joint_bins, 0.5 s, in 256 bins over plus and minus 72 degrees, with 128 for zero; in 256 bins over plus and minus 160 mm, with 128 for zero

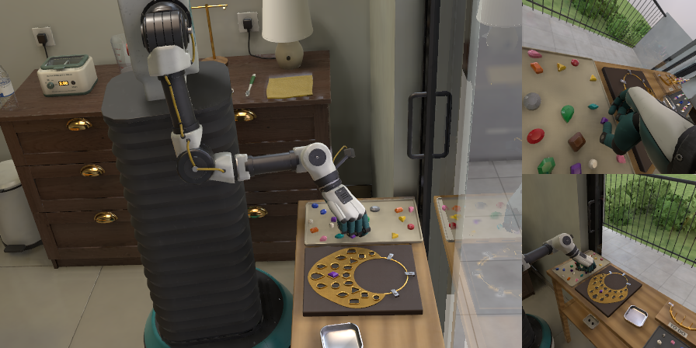R joints -1 13 91 -19 -70 62, 406 -396 17, -1 0 -100, 57 -82 0, 7, tips 17 31 106, 18 63 108, 6 43 74, -10 40 66, -21 39 60. Torso joints 444. Base. Camera 147 -1714 1086, 3 84 -54, 99 -10 -10

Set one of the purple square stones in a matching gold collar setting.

128 128 128 128 129 127 19 128 128 128 128 128 128 128 128 128 128 128 128 128 128 128 128 128 128 128
